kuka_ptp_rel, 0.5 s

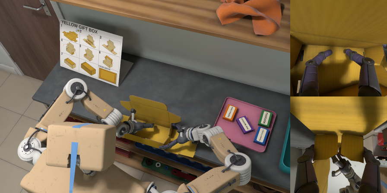R joints 82 40 -106 89 -26 29 -36, 417 -96 40, -4 81 -59, -100 -5 -1, 119, tips 0 -68 148, 0 67 147. L joints 101 1 -126 108 -42 -45 -70, 447 19 26, 62 -29 -73, 5 -91 40, 34, tips 0 26 146, 0 -25 146. Torso joints 412. Base. Camera -177 -414 1397, 47 31 -83, 40 -91 -11

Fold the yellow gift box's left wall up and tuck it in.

R: PTP_REL {A1 0.07, A2 0.07, A3 -0.20, A4 -0.01, A5 0.76, A6 -1.09, A7 1.59}
R: GRIP(104.0)
R: SET_index({index_x 0.0, index_y -1.8, index_z -0.3})
L: PTP_REL {A1 8.28, A2 5.37, A3 4.94, A4 12.04, A5 -6.39, A6 -2.69, A7 7.70}
L: GRIP(57.1)
L: SET_index({index_x 0.0, index_y 20.2, index_z 0.3})
SET_torso({t1 1.0})
